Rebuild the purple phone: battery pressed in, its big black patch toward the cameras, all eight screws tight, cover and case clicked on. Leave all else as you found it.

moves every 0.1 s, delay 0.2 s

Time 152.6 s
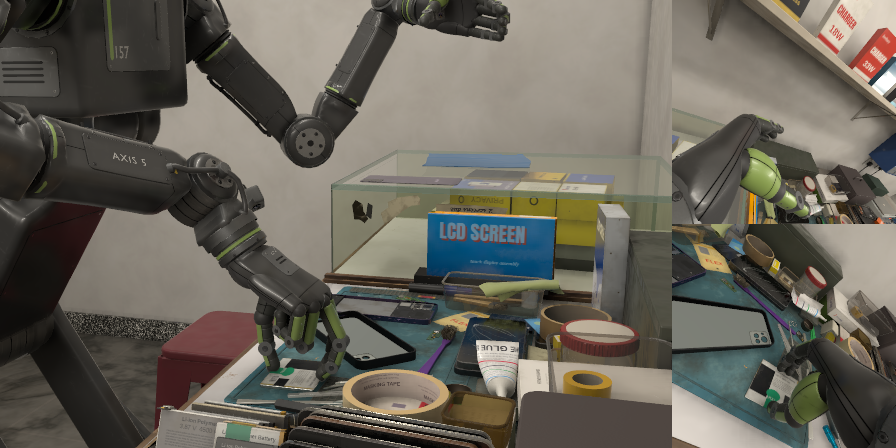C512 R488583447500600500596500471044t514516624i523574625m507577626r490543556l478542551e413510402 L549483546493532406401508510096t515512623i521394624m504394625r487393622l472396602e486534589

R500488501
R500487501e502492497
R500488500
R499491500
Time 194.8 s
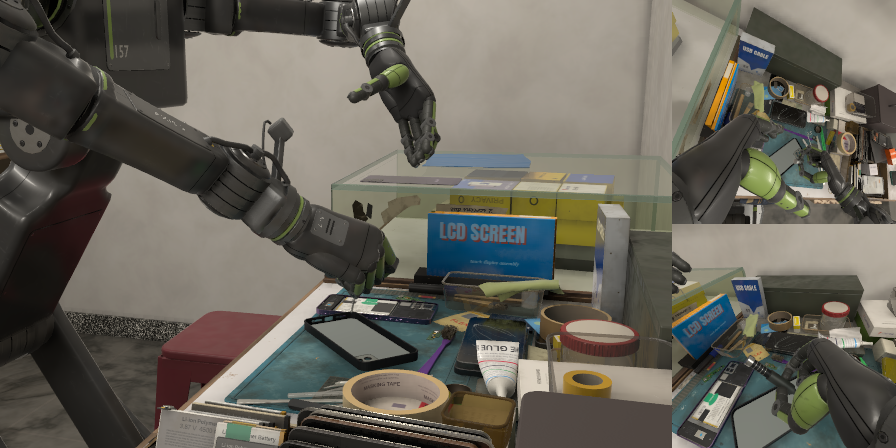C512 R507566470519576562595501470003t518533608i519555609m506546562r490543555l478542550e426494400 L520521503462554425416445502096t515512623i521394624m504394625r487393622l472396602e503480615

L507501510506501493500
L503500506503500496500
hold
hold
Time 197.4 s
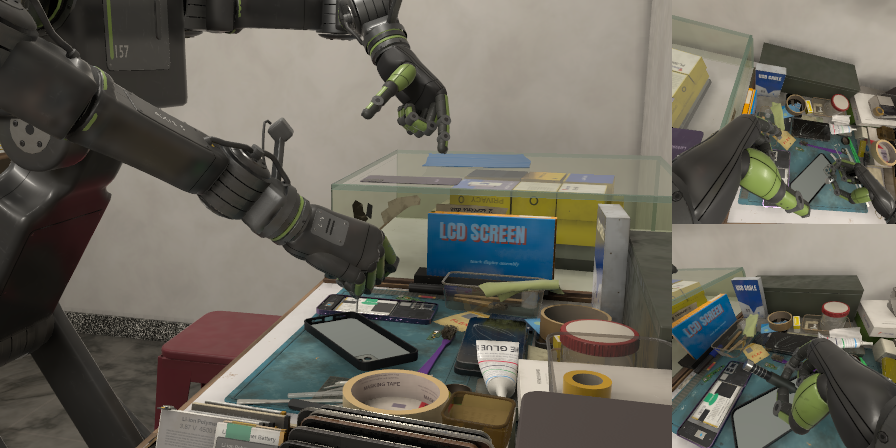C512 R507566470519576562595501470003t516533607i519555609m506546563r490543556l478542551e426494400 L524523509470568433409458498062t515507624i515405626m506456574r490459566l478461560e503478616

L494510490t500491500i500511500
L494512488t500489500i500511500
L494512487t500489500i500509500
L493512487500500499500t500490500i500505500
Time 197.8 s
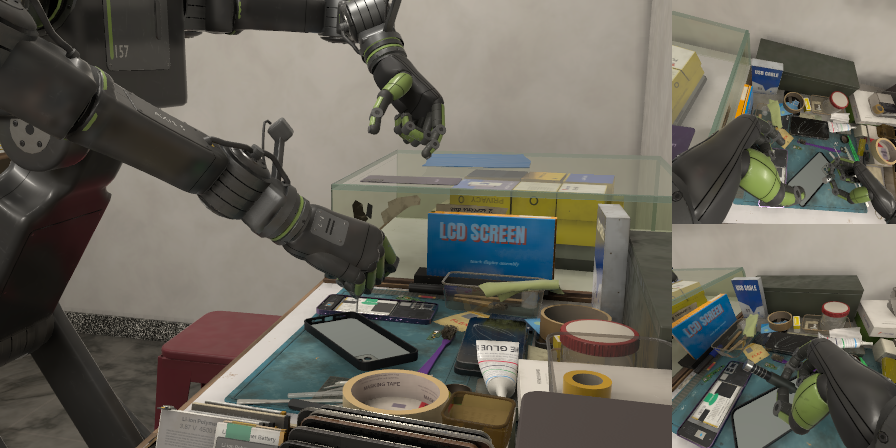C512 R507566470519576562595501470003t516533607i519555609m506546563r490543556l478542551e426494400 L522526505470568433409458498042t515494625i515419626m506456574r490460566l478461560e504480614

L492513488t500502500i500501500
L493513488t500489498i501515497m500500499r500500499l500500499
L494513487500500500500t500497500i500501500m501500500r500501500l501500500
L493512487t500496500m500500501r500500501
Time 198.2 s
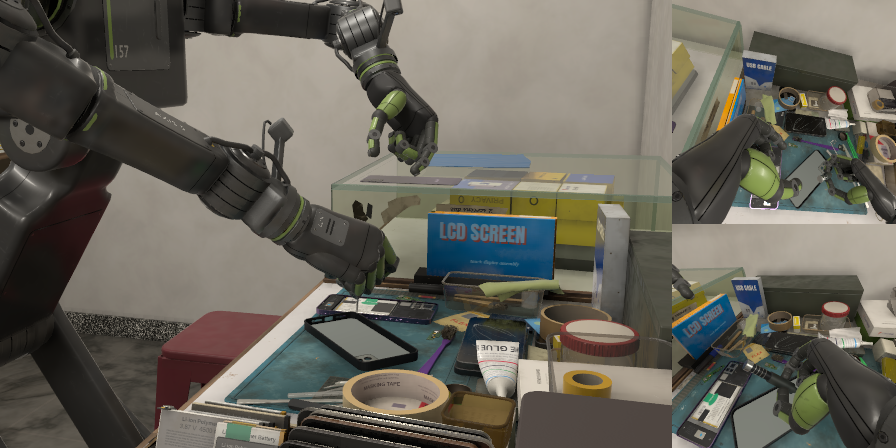C512 R507566470519576562595501470003t516533607i519555609m506546563r490543556l478542551e426494400 L520533499470568433409458498028t515485625i515428625m506456574r490460566l478461559e506484607

Rt501507495i503486491 L493512488m500500501r500500501
L493513488
L493513487
L493513488
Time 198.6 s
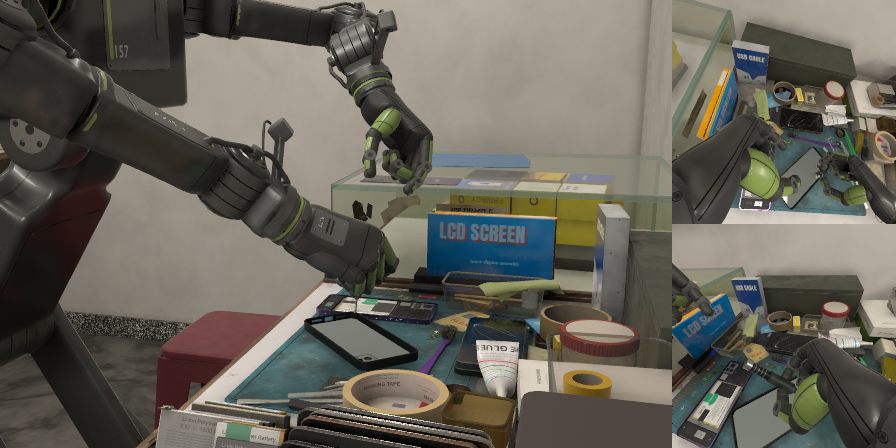C512 R507566470519576562595501470003t516533607i519555609m506546563r490543556l478542551e426494400 L517538494470568434409458498025t515481625i515426626m506456575r490460566l479461560e508487602

L493512488
L494512489
L495510490
L495507492
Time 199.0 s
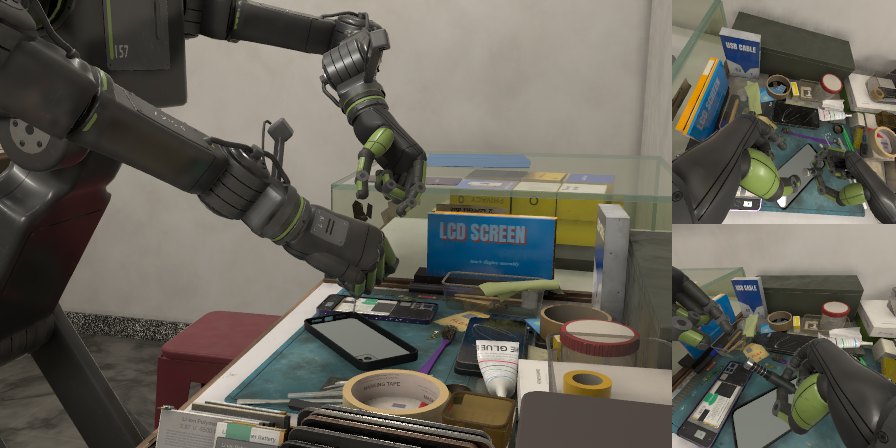C512 R507566470519576562595501470003t517533607i519555609m506546563r490543556l478542551e426494400 L514545487470568434409458498025t515481625i515426626m506456575r490460566l479461560e509493595

L496505495
hold
hold
hold
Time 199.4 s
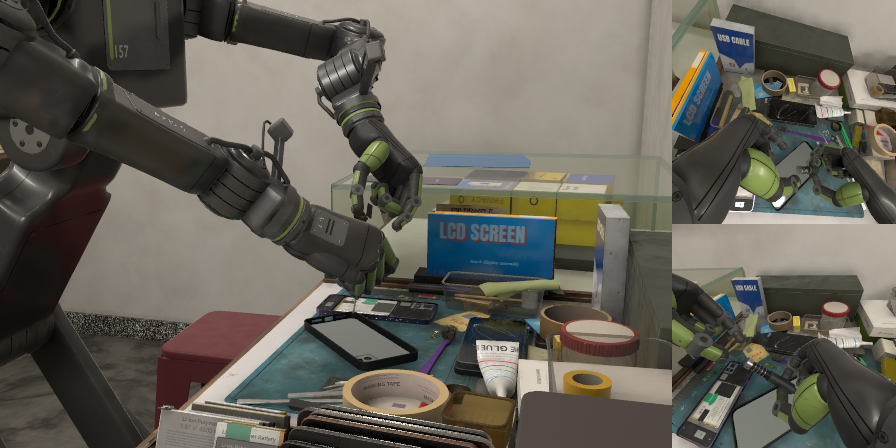C512 R507566470519576562595501470003t517533607i519555609m506546563r490543556l478542551e426494400 L513547485470568434409458498025t515481625i515426626m506456575r490460566l479461560e509495592

hold
hold
L500499502
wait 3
L496501498501498498500t500495499i500505499m500500499r500500499
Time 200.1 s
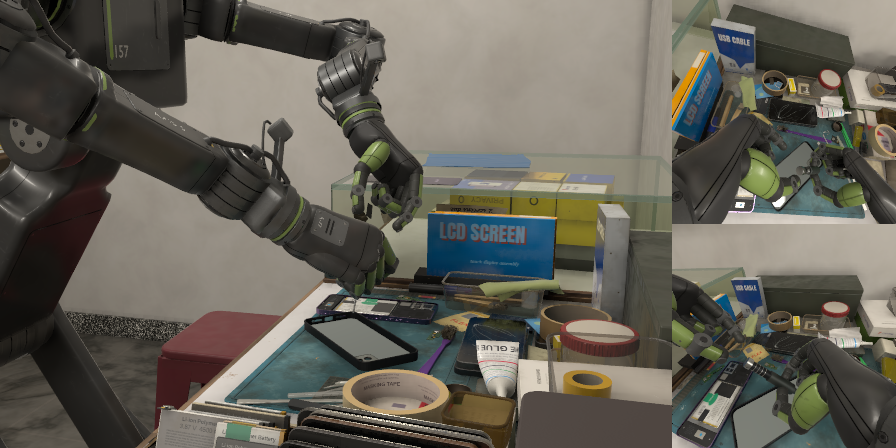C512 R507566470519576562595501470003t517533607i519555609m506546563r490543556l478542551e426494400 L513547485470568434409458498025t515481625i515426626m506456575r490460566l479461560e509495592

L492502495501496495500t501486497i501513497m500500497r500500498l500500498
L488505490500494493500t500493499i500506499m500500499r500500499l500500499
L487509487500494492500t501487497i502512497m500500498r500500498l500499498
L489511485500495495500t499506502i499494502m500500502r500500501l500500501
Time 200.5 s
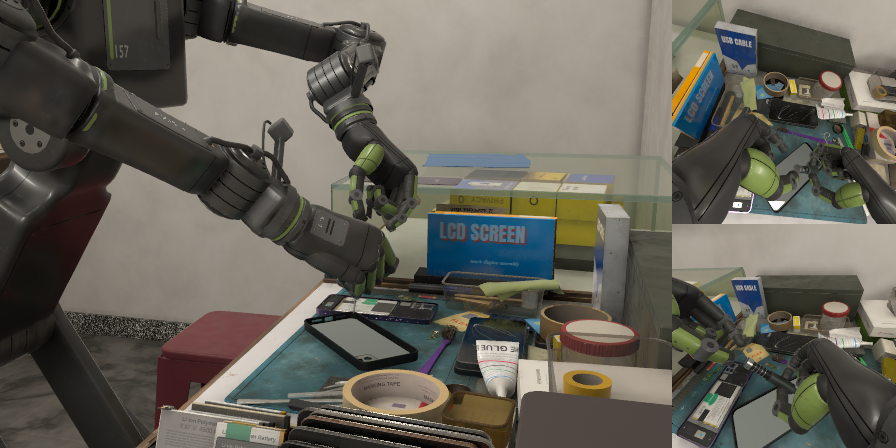C512 R507566470519576562595501470003t517533607i519555609m506546563r490543556l478542551e426494400 L512548483476570433407463494013t516473623i516434624m506456573r490460565l479461559e509496590

L493513485500497497500
L495513487500499499500t499509502
L496513489
L497509492
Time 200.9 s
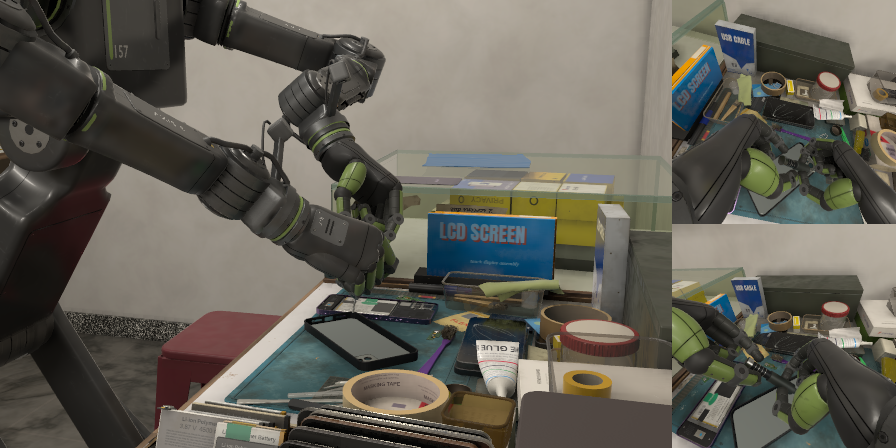C512 R507566470519576562595501470003t517533607i519555609m506546563r490543556l478542551e426494400 L508555476485572432406469489019t515476625i515430626m506456574r490460566l479461559e508504580

Rt500509494i503485490 L498506495
Rt500508495i503486491 L499502498
hold
hold
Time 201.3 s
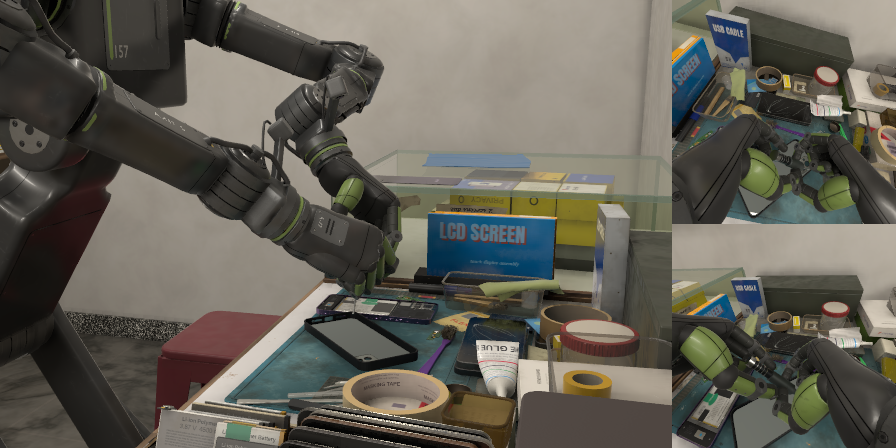C512 R507566470519576562595501470003t517533607i519555609m506546563r490543556l478542551e426494400 L507558473484572432406469489020t515477624i515429626m506456574r490460566l479461559e507506577

hold
L500500499t500494500i500506500
L500502498
L499502498t500494500i500507500
L499500500t500495500i500507500
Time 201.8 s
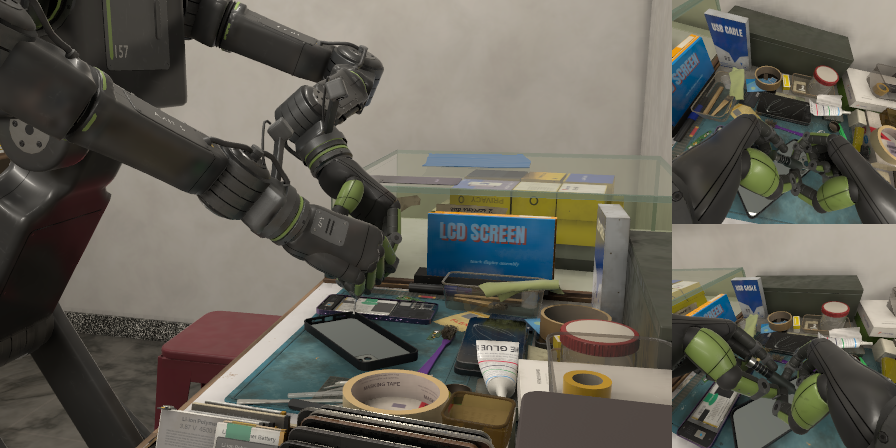C512 R507566470519576562595501470003t517533607i519555609m506546563r490543556l478542551e426494400 L508559472484572432406469489014t515473625i515433626m506456574r490460566l479461559e507506576

Lt500496500i500507500
Lt500495500i501507500
Lt500495500i501507500
Lt500494500i501507500
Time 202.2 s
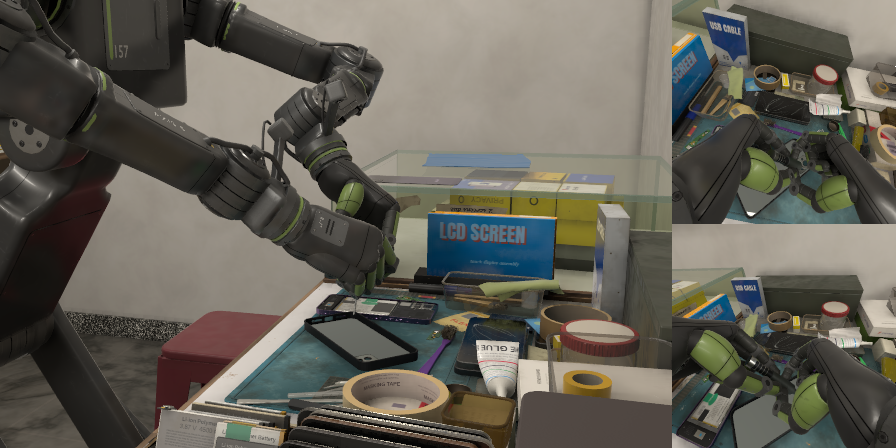C512 R507566470519576562595501470003t517533607i519555609m506546563r490543556l478542551e426494400 L507559472484572432406469489005t515469625i516441626m506456574r490460566l479461559e507506576

Lt501491497i502510496m500500499
Lt503476490i505524488m500500497r500500498l500499498
Lt505463480i508536477r500500497l501500497
Lt504468485i506531483m500500497l501500497
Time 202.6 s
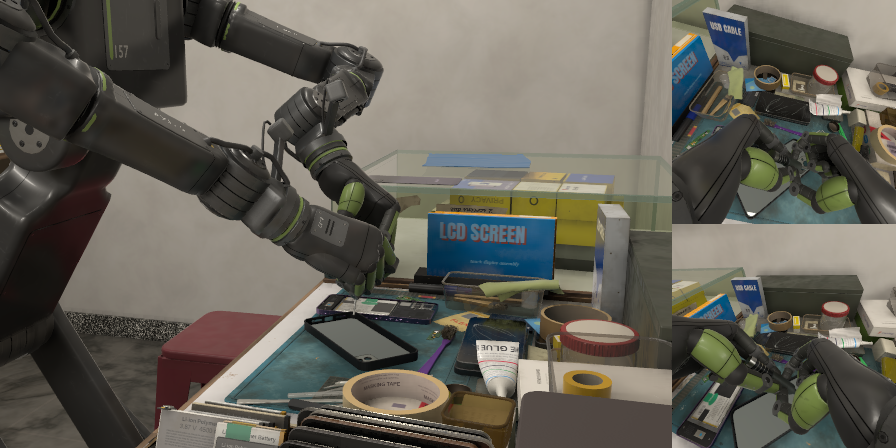C512 R507566470519576562595501470003t517533607i519555609m506546563r490543556l478542551e426494400 L507559472484572432406469489002t515467625i516444626m506456573r490460565l479461559e507506576

Lt504471487i506528485m500500497r500500497l501500498
Lm500500497r500500497l500500498
Lt504475490i505525488m500500497l500500498
Lt504473489i505526487m500500497r500500497l500500498
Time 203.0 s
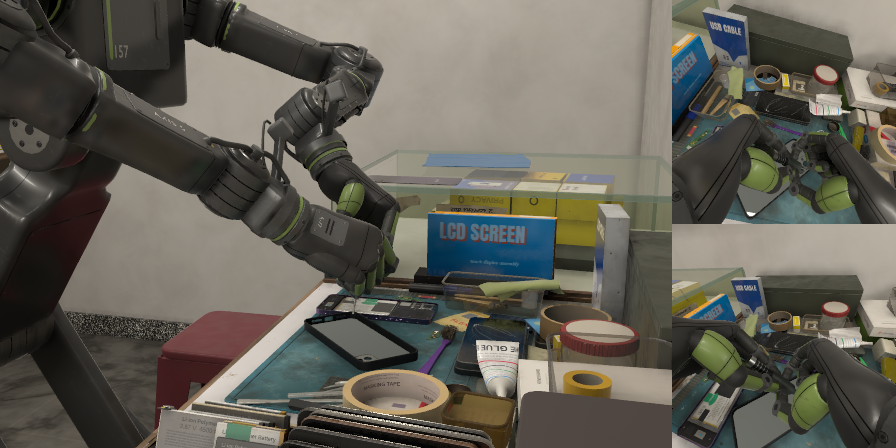C512 R507566470519576562595501470003t517533607i519555609m506546563r490543556l478542551e426494400 L507559472485572432406469489001t514466624i516445626m506456570r491460561l479461556e507506576

Rt500506497i502489494 Lt505471487i506528485m500500497l500499498
Rt500502499i501496498 Lm500500497r500499497l500499498
Rt500499500i500501500 Lm500500497l500499498
Rt500497500i500503500 Lm500500497
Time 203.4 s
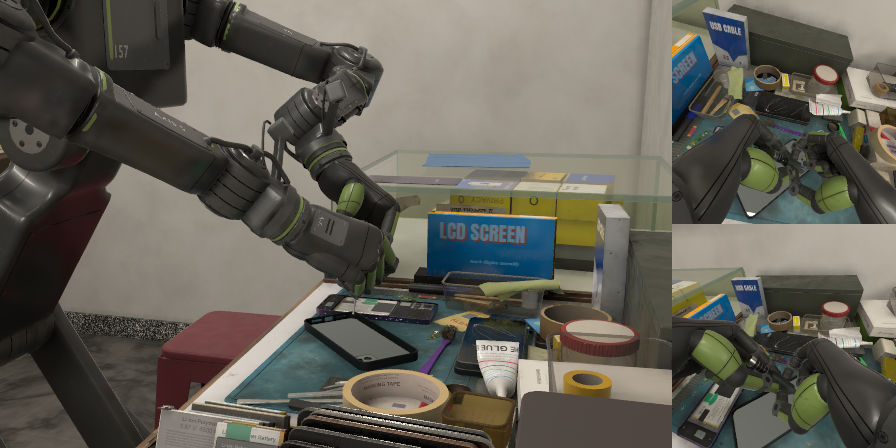C512 R507566470519576562595501470004t517532608i519555609m506546563r490543556l478542551e426494400 L507559472485572432406469489001t514466624i516444626m506456566r491460558l479460553e507506576

Rt500495500i500504500 Lt505472488r499499499l500499499
Rt499488500i498514498m500499505r500498503l500498503
Rt499489498m500499506r500499503l500499503 Lt504475490i505525488m500499498r499499499l500499499
Rt500495498i499507499m500500506r500498506l501498505 Lt503482494i504519492r500499499
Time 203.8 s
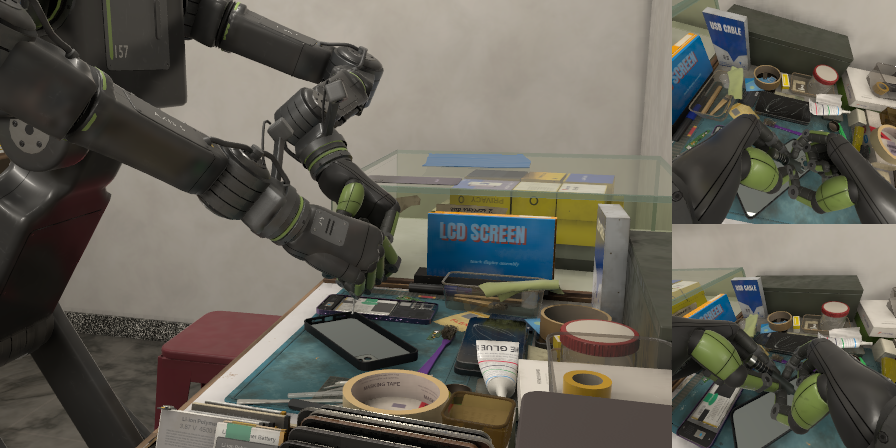C512 R507566470519576562595501470010t517528608i519560609m506546563r490543556l478542551e426494400 L507559472484572432406469489001t515466624i516445626m506456564r490459557l478459551e507506576

Rt501504499m500500506l501499503
Ri500499500m500499505r500500504l500500502 Lt502481493r500498499
Rt500504500i500499500m500499504r500500502l500500502
Rr500500502
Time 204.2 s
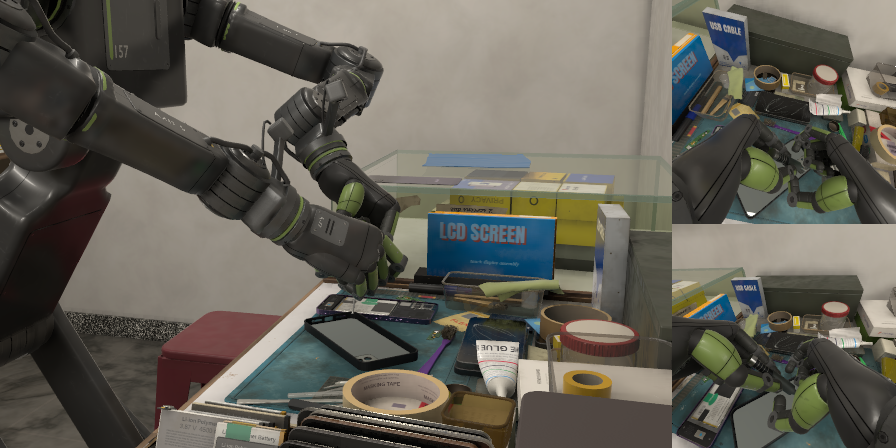C512 R507566470519576562595501470020t517522607i517569608m506545571r490541562l479540556e426494400 L507559472484572432406469489002t516467624i516444626m506455562r490458556l478458551e507506576

Rt500501500l500500502
R499495498r500499502
R497491495
R494485489
R491481484l501499501
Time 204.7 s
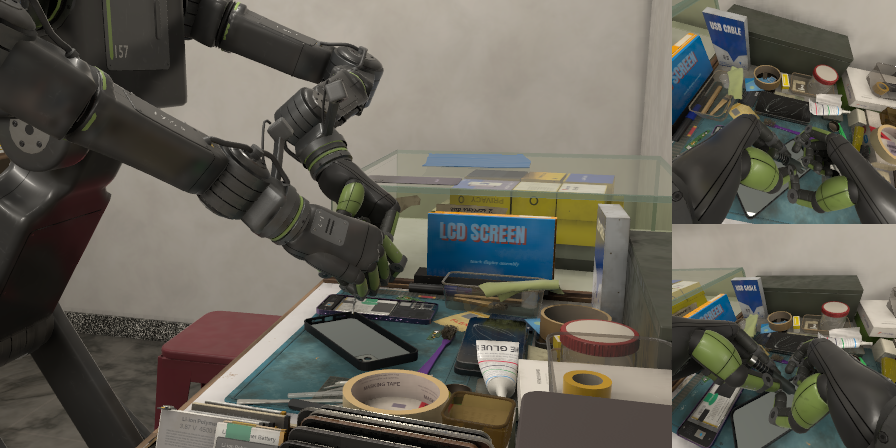C512 R507565469519576562595500470016t517525607i517569608m506544574r490540566l478540558e425493399 L507559472484572432406469489002t516466624i516444626m506455562r490457555l478458551e507506576

R483481479
R473485475
R463490471
R456493469
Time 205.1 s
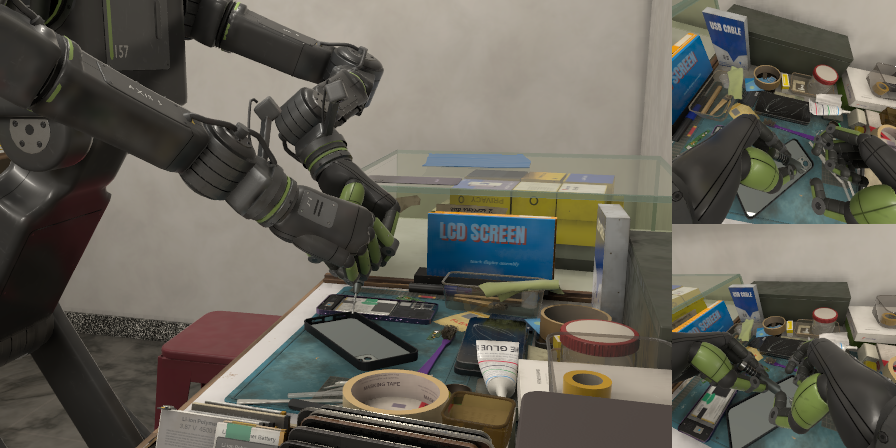C512 R503558462519576562595500470016t517525607i517569608m506544574r490540566l479539559e418487396 L507559472484572432406469489002t516466624i516444626m506455562r490457555l478458551e507506576

R455495470
R459495473
R470496480
R481497488
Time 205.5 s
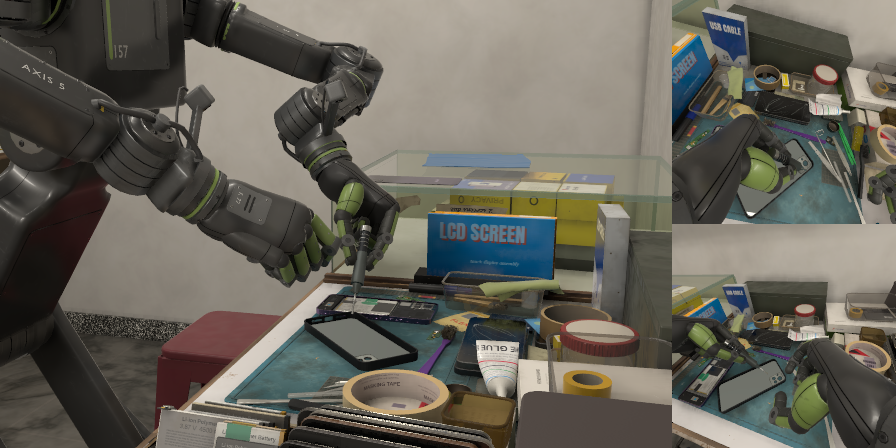C512 R483555447520576562595500469016t517525607i517569608m506544574r490540566l479539559e391479394 L507559472484572432406469489002t516466624i516444626m506455562r490457555l478458551e507506576

R492499496
R498500500
hold
R500499501499500500500
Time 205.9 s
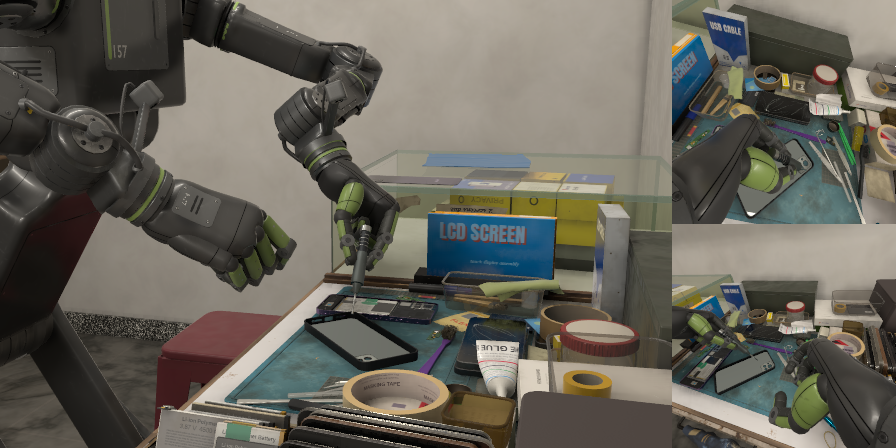C512 R476554443520576562595500469016t517525607i517569608m506544574r490540566l479539559e385477395 L507559472484572432406469489002t516466624i516444626m506455562r490457555l478458551e507506576

R499499501
hold
Ll502503503
hold
